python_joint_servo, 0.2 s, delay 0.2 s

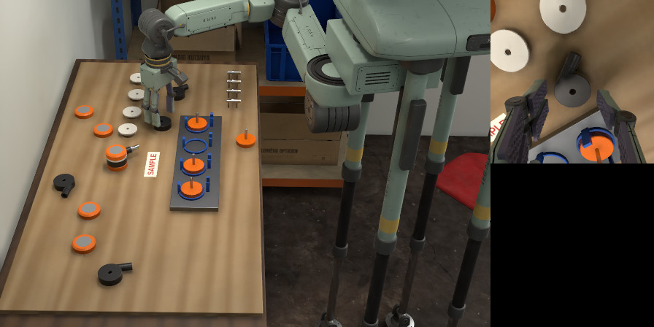R joints 92 105 -83 112 -74 91 -113, 598 -254 856, 0 0 -100, -72 -69 0, 59. Torso joints 576. Base. Camera 718 1360 1932, -17 -77 -61, -98 19 2
arm.servo_j([1.605, 1.825, -1.456, 1.947, -1.290, 1.584, -1.975])
arm.gripper.move(0.059)
torso.move(0.576)
base.move(0.000, 0.000, 0.000)

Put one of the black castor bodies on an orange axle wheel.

arm.servo_j([1.607, 1.796, -1.496, 1.966, -1.332, 1.552, -1.968])
